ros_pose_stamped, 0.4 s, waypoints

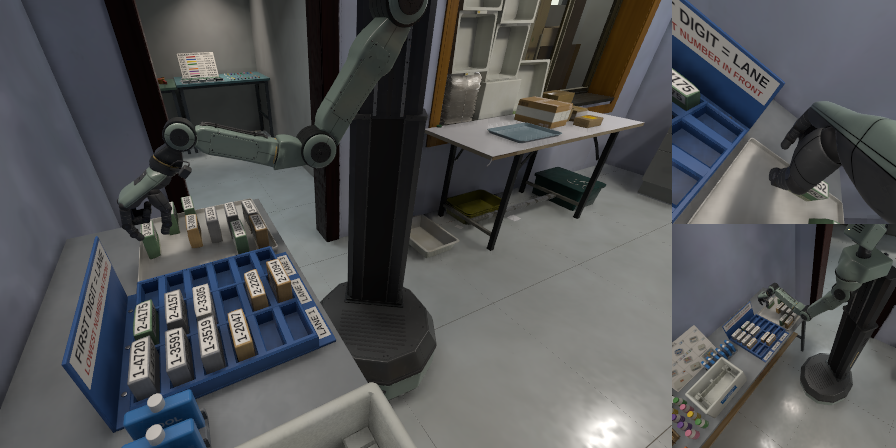R 428 -587 129, 0 -1 -100, 58 -82 1, 22, tips 20 28 148, 20 85 150, 8 52 89, -13 49 80. Base. Camera 1047 -25 587, -84 -12 -54, -13 99 -1
pose: {position: {x: 0.4282, y: -0.5871, z: 0.1295}, orientation: {x: 0.953, y: 0.302, z: 0.000, w: 0.006}}
gripper: {position: 0.0217}
thumb: {thumb_x: 0.0196, thumb_y: 0.0277, thumb_z: 0.1484}
index: {index_x: 0.0201, index_y: 0.0846, index_z: 0.1499}
middle: {middle_x: 0.0082, middle_y: 0.0524, middle_z: 0.0894}
ring: {ring_x: -0.0134, ring_y: 0.0487, ring_z: 0.0798}
base: {forward: 0.0000, left: 0.0000, turn_left: 0.000}

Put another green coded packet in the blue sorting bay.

pose: {position: {x: 0.3548, y: -0.6640, z: 0.1196}, orientation: {x: 0.952, y: 0.306, z: 0.001, w: 0.007}}
gripper: {position: 0.0218}
thumb: {thumb_x: 0.0194, thumb_y: 0.0279, thumb_z: 0.1484}
index: {index_x: 0.0200, index_y: 0.0842, index_z: 0.1498}
middle: {middle_x: 0.0082, middle_y: 0.0524, middle_z: 0.0895}
ring: {ring_x: -0.0133, ring_y: 0.0487, ring_z: 0.0792}
base: {forward: 0.0001, left: 0.0000, turn_left: 0.000}
